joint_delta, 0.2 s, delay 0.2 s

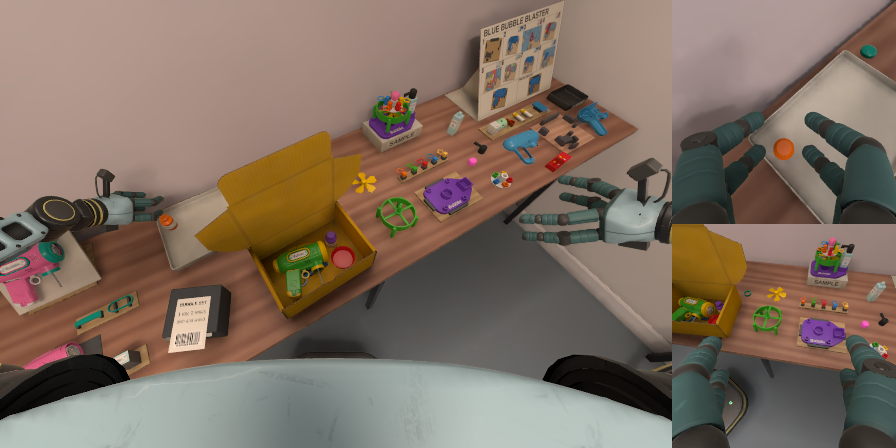R joints -34 40 50 124 93 -77 46, 386 -383 308, 59 49 -64, 64 -77 0, 112, tips 19 -66 131, 19 66 131, -19 66 131, -19 -66 131. L joints 23 78 -54 79 116 -19 48, 519 495 122, 66 -17 -73, -24 -97 1, 37, tips 19 27 131, 19 -26 131, -19 -26 131, -19 27 131. Torso joints 806. Base. Head 0 60. Camera 119 0 710, 50 0 -87, 0 -100 0

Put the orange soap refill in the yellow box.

R501501500500500500501500i500500500m500500500 L523460465451541507441499i500500500m500500500r500500500
